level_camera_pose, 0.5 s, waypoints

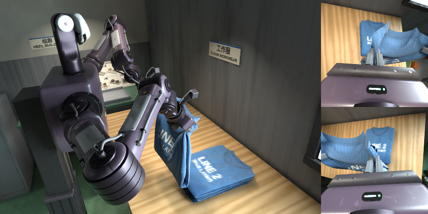R 82 454 736, 40 77 49, 55 23 -81, 6. L -7 454 935, 64 77 -2, 25 -23 -94, 6. Base. Camera 842, -3 44 90, 100 6 0
R520613434540577549555523419006 L498613484564577498525477406006 B500500500

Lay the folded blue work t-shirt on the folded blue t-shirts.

R521614434540577549554523419004 L499613484564577497524477406004 B534504482
